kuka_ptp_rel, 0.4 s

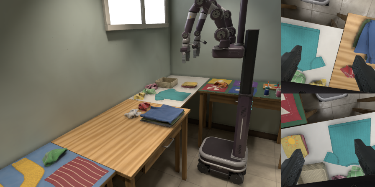R joints -19 16 22 123 0 19 20, 337 -94 1196, 0 0 -100, 1 100 0, 93. L joints 4 16 20 126 0 17 -5, 345 208 1197, 0 0 -100, 1 100 0, 94. Torso joints 987. Base. Camera -215 1842 1485, 52 -79 -32, -85 -53 -7

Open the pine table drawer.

R: PTP_REL {A1 0.46, A2 0.44, A3 -0.08, A4 -0.48, A5 0.28, A6 0.22, A7 -0.72}
L: PTP_REL {A1 -0.33, A2 0.46, A3 -0.14, A4 -0.57, A5 -0.22, A6 0.37, A7 0.54}
SET_base({forward 8.6, left -7.2, turn_left -0.03})
